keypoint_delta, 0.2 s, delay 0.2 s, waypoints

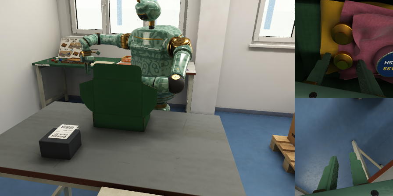R -414 364 1508, 0 100 0, 70 0 -71, 22. L -155 490 1022, -6 98 -18, 95 0 -33, 48. Base. Camera 1296, 1 34 94, 100 -2 0

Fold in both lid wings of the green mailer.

R500500500500500499500500499 L500499500505500498496500501 B500500500
